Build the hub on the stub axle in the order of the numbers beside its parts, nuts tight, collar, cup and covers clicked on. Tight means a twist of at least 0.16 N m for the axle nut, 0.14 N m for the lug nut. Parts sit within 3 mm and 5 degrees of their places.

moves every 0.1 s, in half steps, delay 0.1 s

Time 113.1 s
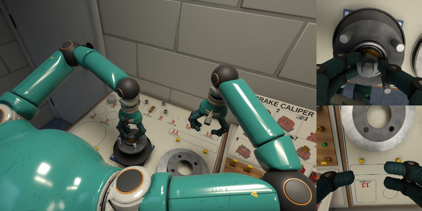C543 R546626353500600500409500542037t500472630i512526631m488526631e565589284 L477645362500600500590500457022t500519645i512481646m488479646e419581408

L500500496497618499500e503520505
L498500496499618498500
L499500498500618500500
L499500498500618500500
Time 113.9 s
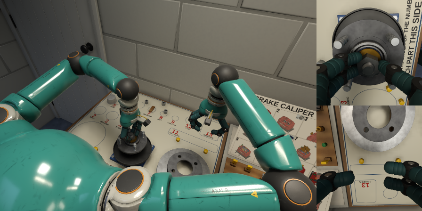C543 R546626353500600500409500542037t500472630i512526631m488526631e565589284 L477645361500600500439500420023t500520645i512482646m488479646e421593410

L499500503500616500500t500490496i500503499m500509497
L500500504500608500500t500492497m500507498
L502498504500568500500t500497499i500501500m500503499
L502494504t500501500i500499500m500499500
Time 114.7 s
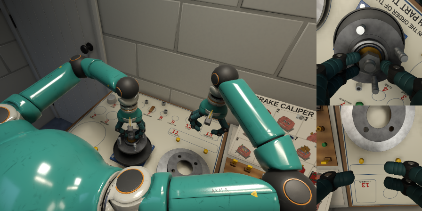C543 R546626353500600500409500542037t500472630i512526631m488526631e565589284 L476643362500600500401500486029t500524646i512479646m488478646e421597410

L501492497500388500500t500501500i500499500e496476497
L499496498500384500500i500498500e496476497
L500498500500384500500
L500500500500382500500
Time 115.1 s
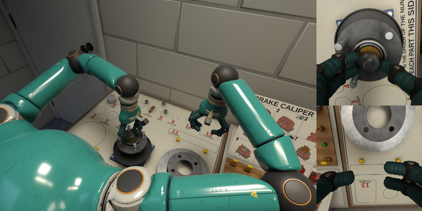C543 R546626353500600500409500542037t500472630i512526631m488526631e565589284 L477642361500600500444500417031t500525646i512478646m488477646e421591410

L502502499500384500500
L502500499500384500500e496472493
L502500499502384499500
L501500502502384499500
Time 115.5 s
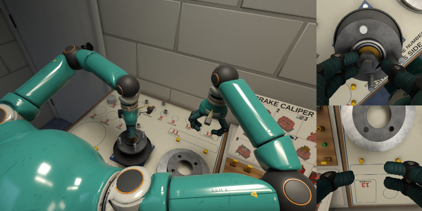C543 R546626353500600500409500542037t500472630i512526631m488526631e565589284 L477642361500600500530500404031t500525646i512477646m488477646e419586409

L501500502500384500500
L501500502500384500500e493466490
L501500502500384500500
L500500500500384500500
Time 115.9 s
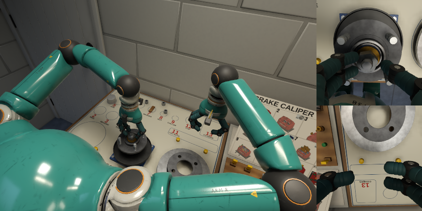C543 R546626353500600500409500542037t500472630i512526631m488526631e565589284 L477642362500600500593500462031t500525646i512477646m488477646e418580407

L498500501500382500500
L498500501500384500500
L498500501501384502500
L498500501501382502500e495464482
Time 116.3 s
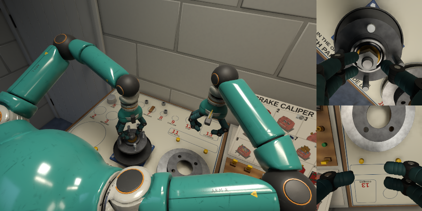C543 R546626353500600500409500542037t500472630i512526631m488526631e565589284 L477642362500600499588500548031t500525646i512477646m488477646e417574405

L501500502502384499500
L500500500502384499500
L498500501500384500500
L498502501500384500500t500495499i500503500m500504500e494462476
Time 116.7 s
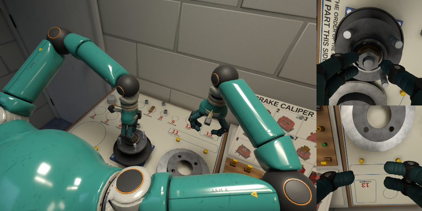C543 R546626353500600500409500542037t500472630i512526631m488526631e565589284 L477642362500600500518500598031t500525646i512477646m488477646e416566401

L498510501500384500500t500494499
L499516498500392500500t500494500i500503501m500505500
L499512498500434500500t500501500i500503501m500504500
L500506500t500495498i500502499m500503499
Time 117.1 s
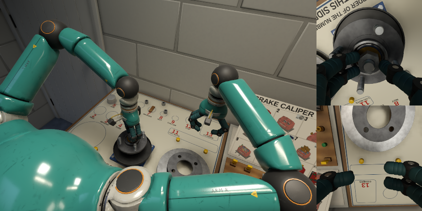C543 R546626353500600500409500542037t500472630i512526631m488526631e565589284 L477644362500600500441500581026t500522646i512479647m488479647e415559396

Lt500490497i500506498m500506498
Lt500485495i500509497m500509497
Li500509497
Li500510497m500511497
L503500501500508500500
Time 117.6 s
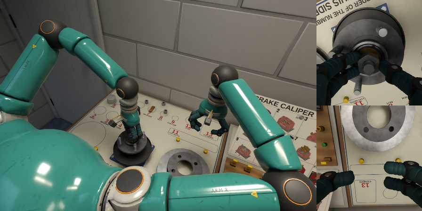C543 R546626353500600500409500542037t500472630i512526631m488526631e565589284 L476644362500600500439500579024t500521645i512480646m488480647e415558395

L503500501500548500500
L503500501500590500500
L503500501500610500500
L503500501500616500500
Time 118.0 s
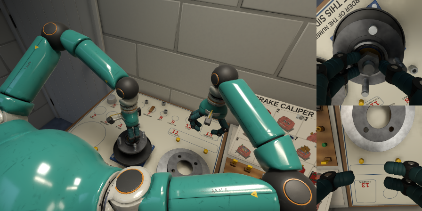C543 R546626353500600500409500542037t500472630i512526631m488526631e565589284 L476644362500600500470500595024t500521645i512480646m488480647e416562398

L504500500500616500500e506534520
L504500500500616500500
L504500500498618501500
L504500500498620501500e506532515
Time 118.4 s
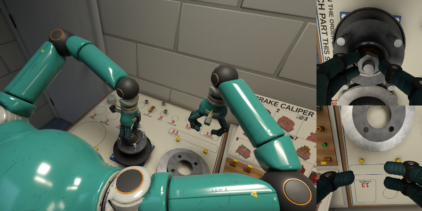C543 R546626353500600500409500542037t500472630i512526631m488526631e565589284 L477644362500600500554500584024t500521645i512480646m488480647e417569403

L504500498499618498500
L504500498499618498500
L504500498500618500500
L504500498500618500500e506524508
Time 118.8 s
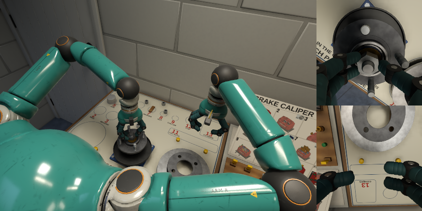C543 R546626353500600500409500542037t500472630i512526631m488526631e565589284 L477644362500600500599500511023t500520645i512480646m488480647e418577406

L501500497500618500500
L501500497499618498500
L502500499497618499500
L502500499498616501500e505526506
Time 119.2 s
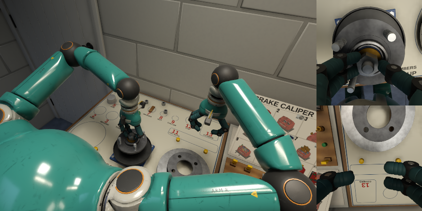C543 R546626353500600500409500542037t500472630i512526631m488526631e565589284 L477644361500600500571500429023t500520645i512481646m488479647e419583408

L500500500500616500500
L499500498500616500500
L500500500500616500500e505522504
L500500500500616500500i500507498m500512496
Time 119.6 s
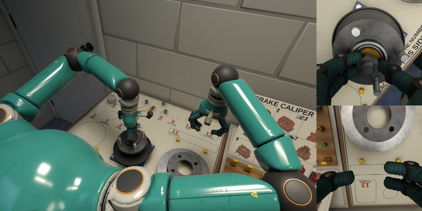C543 R546626353500600500409500542037t500472630i512526631m488526631e565589284 L477645361500600500501500400022t500520645i512482646m488479647e420589409

L499500503500618500500
L499498503498618501500e500518504
L501498502498616501500
L502500504500608500500t500491497i500504499m500509497
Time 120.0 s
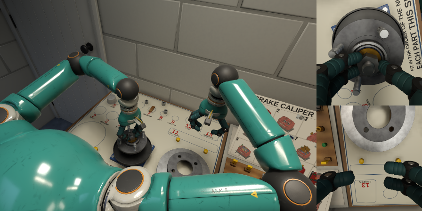C543 R546626353500600500409500542037t500472630i512526631m488526631e565589284 L476645361500600500417500445022t500521645i512482646m488480647e421593410

L502498504500568500500t500497499i500501500m500503499
L502496504500524500500t500501500i500499500m500499500
L502496504t500501500i500498500m500497500
L501494502500490500500t500502500i500497500m500496500
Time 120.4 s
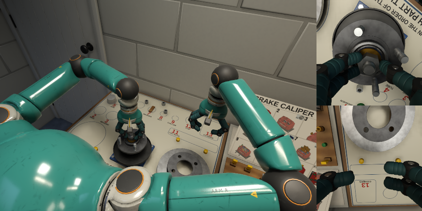C543 R546626353500600500409500542037t500472630i512526631m488526631e565589284 L476644361499600500400499494025t500523646i512482646m488480647e421596410

L501490502500448500500i500497500
L500488500500406500500t500500499e497470495
L499492498500388500500e495466496
L501496497502386499500i500498500
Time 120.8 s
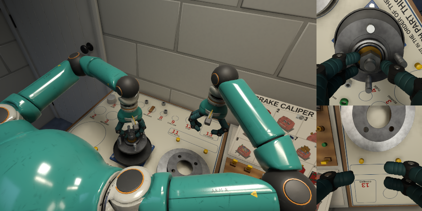C543 R546626353500600500409500542037t500472630i512526631m488526631e565589284 L477643362499600500409499458030t500524646i512479646m488477647e421593410

L502500499500384500500
L502500499500384500500
L500500500500382500500
L500500500500384500500e493472495
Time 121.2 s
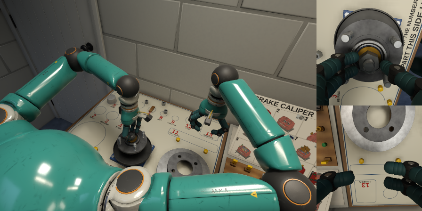C543 R546626353500600500409500542037t500472630i512526631m488526631e565589284 L477642361500600500464500407030t500524645i512478646m488476647e420588409

L500500500500384500500
L501500502502382499500
L501500502500384500500i500499501
L503500501500384500500e494468489
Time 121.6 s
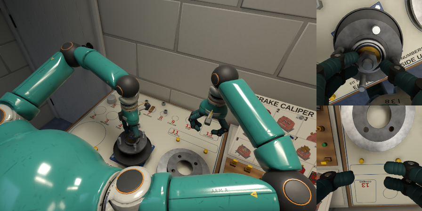C543 R546626353500600500409500542037t500472630i512526631m488526631e565589284 L477642361500600500559500419031t500524645i512477646m488476647e418582408

L500500500501384502500
L500500500501382502500
L500500500500384500500
L499500503502384499500
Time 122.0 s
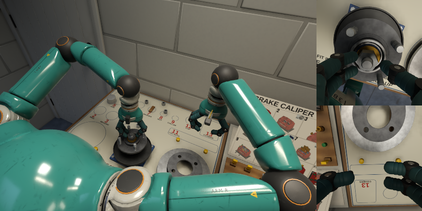C543 R546626353500600500409500542037t500472630i512526631m488526631e565589284 L477642361499600500600501495031t500524645i512476647m488476647e418575405

L498500501502384499500e493462483
L498500501500384500500
L498500501500382500500
L499500503500382500500
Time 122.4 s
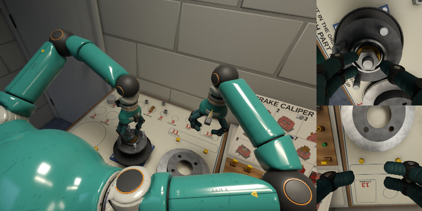C543 R546626353500600500409500542037t500472630i512526631m488526631e565588284 L477642362500600500575500566031t500524645i512476647m488476647e416568402

L500500500500384500500e493460474
L500502500501384502500t500497501i500505500m500505500
L499508498501384502500t500496501i500506500
L499516498500392500500i500506500m500505500
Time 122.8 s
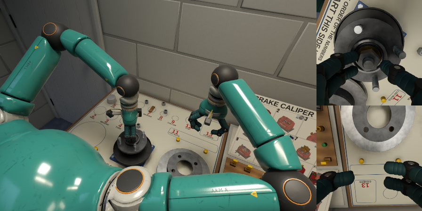C543 R546626353500600500409500542037t500472630i512526631m488526631e565589284 L477642362500600500485500599030t500524645i512477647m488477647e415560397

L498514501500434500500t500499499i500501499m500501499
Lt500493497i500504498m500503498
L500502500500500500500t500492497i500505498m500505498
Lt500491497i500506498m500507498
